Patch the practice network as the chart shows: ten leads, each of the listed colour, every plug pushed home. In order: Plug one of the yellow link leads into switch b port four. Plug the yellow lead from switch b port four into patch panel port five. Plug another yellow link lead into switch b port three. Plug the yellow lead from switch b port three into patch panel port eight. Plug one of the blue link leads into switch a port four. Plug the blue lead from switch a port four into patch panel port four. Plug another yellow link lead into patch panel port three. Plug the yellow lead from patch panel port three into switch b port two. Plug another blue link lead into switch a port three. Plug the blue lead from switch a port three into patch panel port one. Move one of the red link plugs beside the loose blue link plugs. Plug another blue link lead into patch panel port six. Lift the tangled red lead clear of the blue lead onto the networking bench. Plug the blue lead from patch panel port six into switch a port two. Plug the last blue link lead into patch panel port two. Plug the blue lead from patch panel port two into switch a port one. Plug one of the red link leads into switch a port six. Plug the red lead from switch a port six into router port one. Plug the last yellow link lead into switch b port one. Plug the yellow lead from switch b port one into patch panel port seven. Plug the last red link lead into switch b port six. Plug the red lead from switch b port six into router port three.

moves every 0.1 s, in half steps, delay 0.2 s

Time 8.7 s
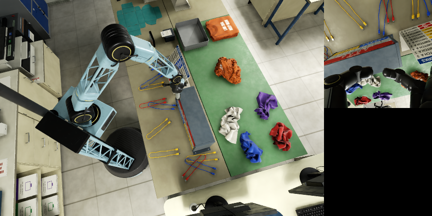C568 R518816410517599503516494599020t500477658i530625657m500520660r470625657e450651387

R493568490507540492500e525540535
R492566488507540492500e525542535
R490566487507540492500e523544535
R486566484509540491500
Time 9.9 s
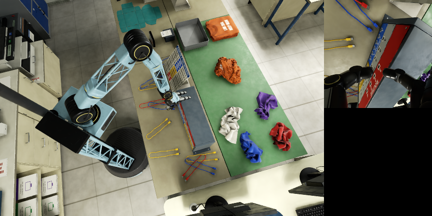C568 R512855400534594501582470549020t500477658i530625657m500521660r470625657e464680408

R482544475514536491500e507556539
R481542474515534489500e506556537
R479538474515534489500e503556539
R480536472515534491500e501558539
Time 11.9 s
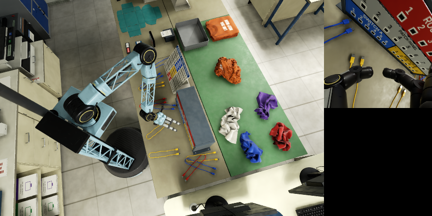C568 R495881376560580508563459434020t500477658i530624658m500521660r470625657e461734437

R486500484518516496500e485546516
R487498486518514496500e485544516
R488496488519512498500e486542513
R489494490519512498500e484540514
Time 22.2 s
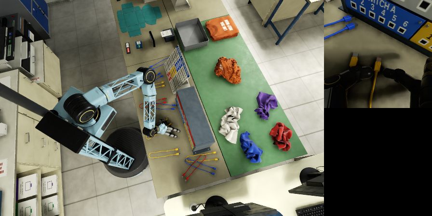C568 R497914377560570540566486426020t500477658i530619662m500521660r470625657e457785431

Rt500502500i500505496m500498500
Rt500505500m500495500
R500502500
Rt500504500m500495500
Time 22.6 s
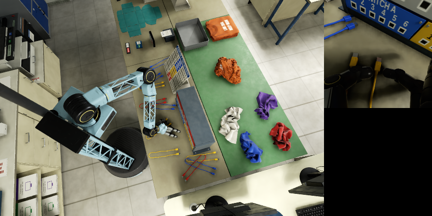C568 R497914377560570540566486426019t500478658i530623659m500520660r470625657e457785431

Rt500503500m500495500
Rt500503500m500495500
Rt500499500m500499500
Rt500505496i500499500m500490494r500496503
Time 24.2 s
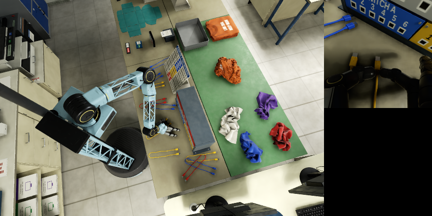C568 R497914376560570539565485426006t500483658i530606671m500513659r470611667e456785432

R478444482t500514492i500493504m500480488r500493504e505476506
R484464485i500496502m500479487r500494503e504486503
Rt500515490i500498501m500477485r500495503e501496502
R500500500t500517489i500498501m500475483r500495503
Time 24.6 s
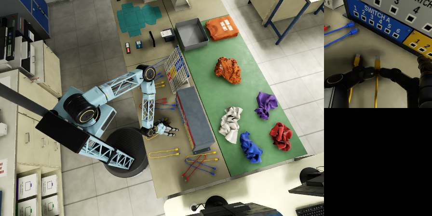C568 R494903374560570539565485426006t500483658i530601674m500513660r470602672e457780433

Rt500514491i500497501m500479487r500495503
Rt500512492i500511493m500481489r500509496
Ri500515490r500516491
Ri500515490r500516491
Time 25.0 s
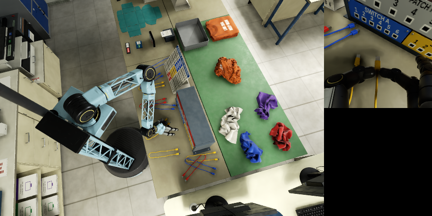C568 R494903373560570540566486426006t500483658i530598675m500513660r470596675e457780433

Ri500515489r500515490
Ri500512491r500514489
Ri500509493r500512490
Ri500506495
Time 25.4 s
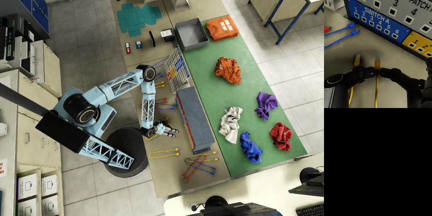C568 R494903373560570540566486426006t500483658i530620660m500513660r470619662e457780433

hold
hold
hold
R510490475501510502500
R524480449501520502500
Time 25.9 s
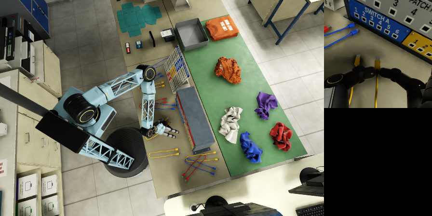C568 R494903373560570540566486426006t500483658i530626656m500513660r470626656e457780433

R537476423502528504500e547470460
R542478411503532505500e550470452
R546482405505536506500e554466446
R547490403504538505500e552470438
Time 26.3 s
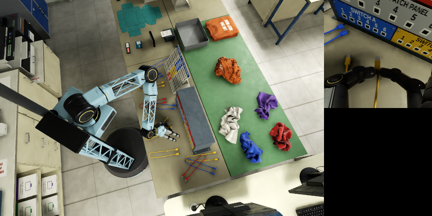C568 R499900362564571531554488417006t500483658i530626655m500513660r470626656e466774426

R550502404504538505500e549476435
R552514414503536505500e542482438
R567526446502526504500e530488455
R580532482501514502500e517492474
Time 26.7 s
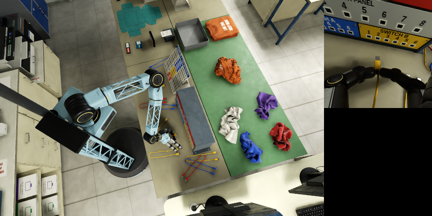C568 R508898344567572519534492406006t500483658i530626655m500513660r470626656e474770415

R574526507e506494490
R558516515498502501500e501492502
R532506511
hold
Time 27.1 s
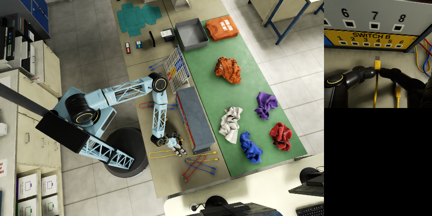C568 R523904338568573512523495403006t500483658i530626655m500513660r470626656e479769408

hold
hold
R514498502
R527498505501502497500
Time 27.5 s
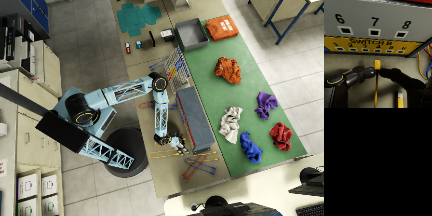C568 R527905339568573511522494403006t500483658i530626655m500513660r470626656e478768408

R525498506
R513500505
R508500503
R505500502
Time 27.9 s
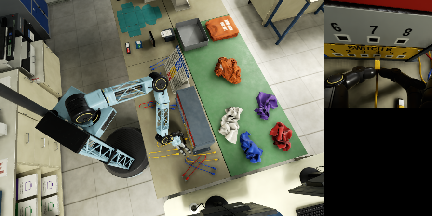C568 R531904340568572511521494402006t500483658i530626655m500513660r470626656e479767408

R504500500
hold
hold
R507500501502500495500
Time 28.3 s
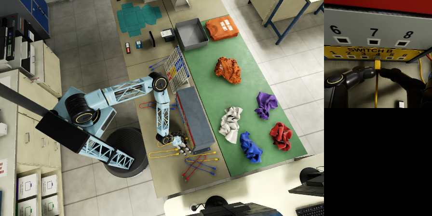C568 R532904340568572511521494402006t500483658i530626655m500513660r470626656e479767408

R512502503502500490500
R518504505503498488500
R521504508501498488500e495524498
R521504508e496516500
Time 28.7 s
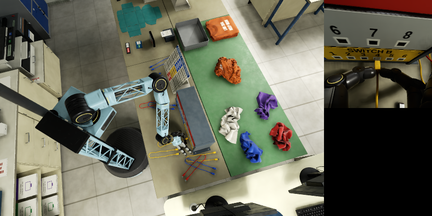C568 R533905340572569512521494402006t500483658i530626655m500513660r470626656e479769407

R523504507e498506501
hold
R513500505
R513500505502500499500
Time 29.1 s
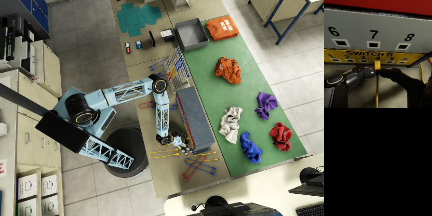C568 R534905341574567512522494403006t500483657i530626655m500513660r470626656e478771407

hold
Rt500509495m500485492
R505500502t500503499m500495498
R500500500t500499500m500500501
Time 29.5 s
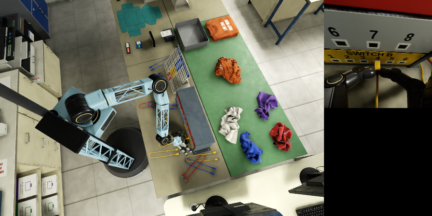C568 R534905341574566512521494402006t500483657i530626655m500513660r470626656e479771407

R497500499m500501500
R495498498t500499500
R483494497t500498500m500502500
R469486495498500501500t500496500i500499501m500506500r500499500
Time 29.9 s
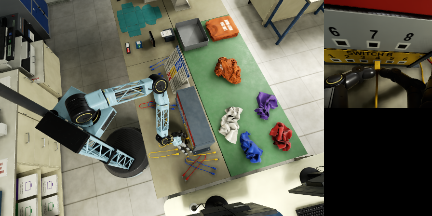C568 R534905341574566513522494403008t500482658i530626655m500513660r470626656e479771406

R446476499498498501500t500495500m500507500r500499501e492494519
R431468508498494501500t500497500e487494528
R424468531498486501500i500499501e478498542
R426472555498480501500e471498551
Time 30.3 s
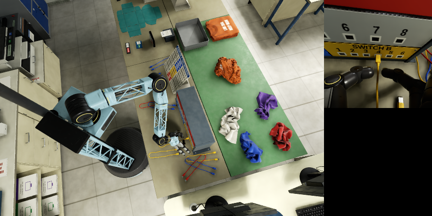C568 R526901340573567513522494403017t500478658i530626656m500519660r470626656e478770408

R430480573496476500500e464500559
R431488579496476500500e459502563
R433494583496474500500e454510562
R434498580496474502500e453510560
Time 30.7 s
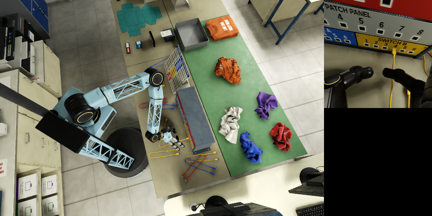C568 R510896354570568521537490408019t500478657i530625657m500520660r470625657e470769422

R434500580496476502500e449510557
R433504578496476500500e447512556
R435510577496476500500e445516552
R437520572496476500500e447520547
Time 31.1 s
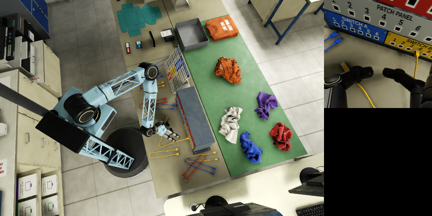C568 R496896370566569530552487416019t500478658i530625657m500520660r470625657e460771434

R450530559497482499500e456524534
R466536540500488500500e468530517
R483526521500492500500e483522506
Re494510501
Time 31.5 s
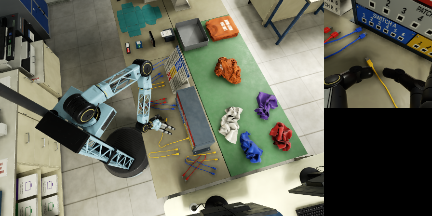C568 R486900382562570536562485423019t500478658i530625657m500520660r470625657e452774441

hold
hold
R500500500
hold
Re518490487
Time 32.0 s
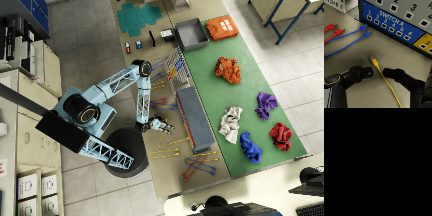C568 R484903383561570538564485425019t500478658i530625657m500520660r470625657e450777442

Re538478473
Re545472468
R499502498501500502500e544474466
Re542474467
Re542476462
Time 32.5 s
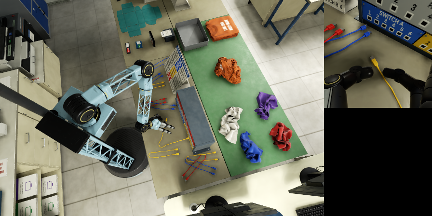C568 R484903383561570538564485425019t500478658i530625657m500520660r470625657e455773438

Re543474460
Re541474461
R501502502500496500500e529486468
R505504502500488500500
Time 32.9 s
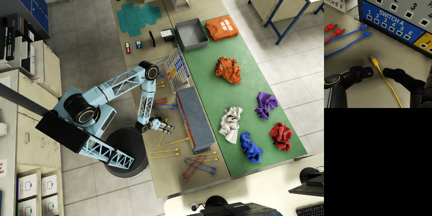C568 R484903383561570538564485424019t500478658i530625657m500520660r470625657e464768430

R509508505501480502500
R512512506501474502500
R514516507500470500500
R516518506500466500500
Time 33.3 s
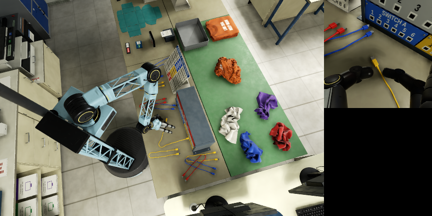C568 R486904384557570544571486431019t500478658i530625657m500520660r470625657e467769426

R516516506500466500500e487538500
R515516504500468500500e487538500
R513516505500472500500e488534499
R512522506500478500500
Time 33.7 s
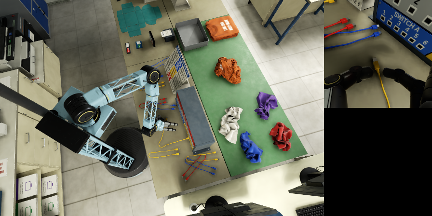C568 R488908386545570555585485449019t500478658i530625657m500520660r470625657e465776426

R507526506500486500500
R504526505500492500500
R502520504
R500510500
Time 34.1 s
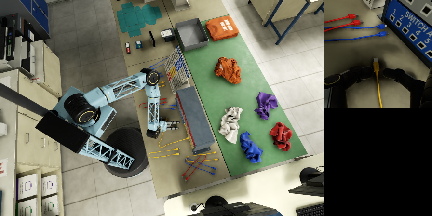C568 R490912387537570561591485461019t500478658i530625657m500520660r470625657e463781425

hold
Rt500499501
hold
Rt500504501m500496500
R500502500t500505501m500495500
Rm500495500
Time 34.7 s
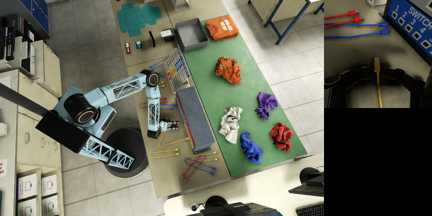C568 R490914387536570562591485462019t500478657i530625657m500520660r470625657e463782424

Rt500504500m500495500
Rt500503500m500495500
Rt500503500m500495500
Rt500501498m500495497r500499501
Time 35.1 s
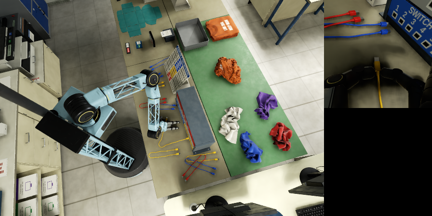C568 R490914387536570561591485462009t500482658i530625657m500515660r470625657e463782424

Ri500498502r500498502
Rt500503498i500497503m500494497r500497503
Ri500496503r500497503
Rt500504499i500497503m500494498r500497503
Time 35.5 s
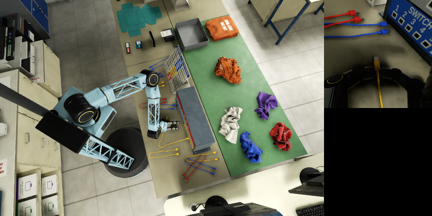C568 R490914387537570561591485462007t500482657i530624658m500513660r470624658e463783424

Rt500505498i500497502m500493497r500497502
Ri500495504m500492496r500497502
Rm500491496r500498502
R499492498t500506497i500495504m500490495r500494504
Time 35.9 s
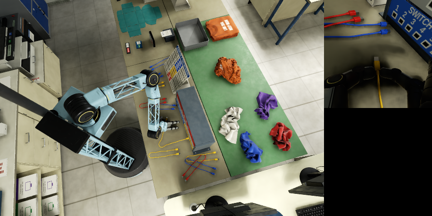C568 R490914387537570561591485462007t500483658i530619662m500513660r470619662e463783424

R497474493
R493456486t500507496i500497502m500489494r500496503e503478507
R491442476t500508496i500496502m500488494r500494504e505474506
R492450477i500494504m500488493r500492505e505482502
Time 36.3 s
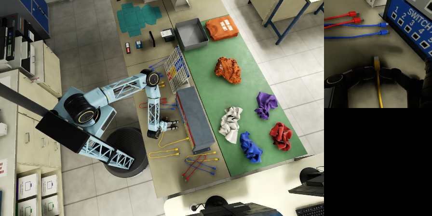C568 R490911386537570561591485462007t500483658i530614666m500513660r470613666e464780425

R496474486t500509495i500492505m500487492r500492505
Ri500492505m500486492r500493504
R500500500t500508495i500493504m500487493r500492504
Ri500494503r500492504
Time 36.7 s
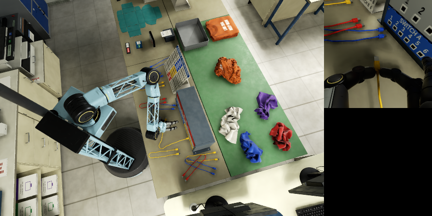C568 R488903382537570561591485462006t500483658i530607670m500513660r470606670e465777426

Ri500515490r500514491
Ri500515490r500515491
Ri500515490r500515490
Ri500513489r500513490
